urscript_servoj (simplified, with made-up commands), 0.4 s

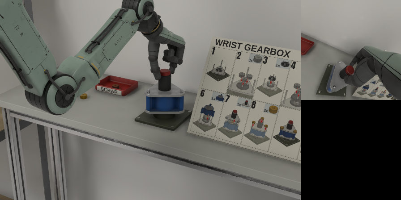R joints -1 20 101 -3 -83 5, 698 25 159, 3 1 -100, 100 -7 3, 25, tips 19 27 149, 20 87 150, 8 54 76, -14 52 67. Torso joints 692. Camera -399 -909 708, 68 61 -41, 67 -74 0
servoj([-0.0221, 0.3557, 1.7666, -0.0447, -1.4511, 0.0841])
rq_move(200)
set_thumb([0.019, 0.027, 0.149])
set_index([0.020, 0.087, 0.150])
set_middle([0.008, 0.054, 0.076])
set_ring([-0.014, 0.052, 0.067])
set_torso([0.692])

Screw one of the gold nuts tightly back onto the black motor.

servoj([-0.1219, 0.3664, 1.8145, -0.1083, -1.5209, 0.1506])
rq_move(209)
set_thumb([0.019, 0.028, 0.149])
set_index([0.020, 0.082, 0.150])
set_middle([0.008, 0.053, 0.090])
set_ring([-0.013, 0.048, 0.080])
